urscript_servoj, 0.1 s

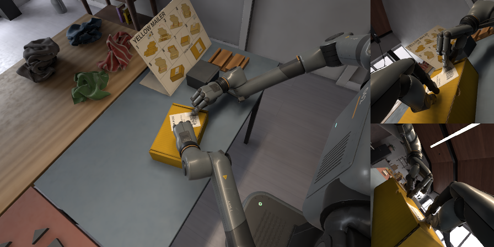R joints 21 53 -57 84 0 44 28, 542 -100 97, 44 68 -59, 1 65 76, 0, tips 16 41 123, 24 50 124, 6 45 63, -14 43 56. L joints 0 23 -40 114 8 -34 11, 515 0 91, 37 -29 -88, -68 56 -47, 0, tips 11 -38 121, 24 -49 124, 6 -44 70, -13 -41 63. Torso joints 730. Base. Camera 230 311 794, 37 -41 -83, -83 -55 -10
servoj([0.3670, 0.9235, -0.9979, 1.4698, 0.0080, 0.7695, 0.4935]) # right
rq_move(255) # right
set_thumb([0.016, 0.041, 0.123]) # right
set_index([0.024, 0.050, 0.124]) # right
set_middle([0.006, 0.045, 0.063]) # right
set_ring([-0.014, 0.043, 0.056]) # right
servoj([0.0039, 0.4041, -0.6972, 1.9953, 0.1320, -0.6009, 0.1856]) # left
rq_move(255) # left
set_thumb([0.011, -0.038, 0.121]) # left
set_index([0.024, -0.049, 0.124]) # left
set_middle([0.006, -0.044, 0.070]) # left
set_ring([-0.013, -0.041, 0.063]) # left
set_torso([0.730])
set_base([0.000, 0.000, 0.0000])

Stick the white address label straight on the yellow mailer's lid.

servoj([0.3669, 0.9220, -0.9980, 1.4686, 0.0085, 0.7688, 0.4934]) # right
rq_move(254) # right
set_thumb([0.023, 0.051, 0.119]) # right
set_index([0.023, 0.040, 0.120]) # right
set_middle([0.006, 0.044, 0.064]) # right
servoj([0.0131, 0.3972, -0.6936, 2.0126, 0.1292, -0.6421, 0.1988]) # left
rq_move(223) # left
set_thumb([0.013, -0.027, 0.123]) # left
set_index([0.026, -0.069, 0.127]) # left
set_middle([0.006, -0.044, 0.075]) # left
set_ring([-0.013, -0.040, 0.067]) # left
set_base([0.000, 0.000, -0.0001])
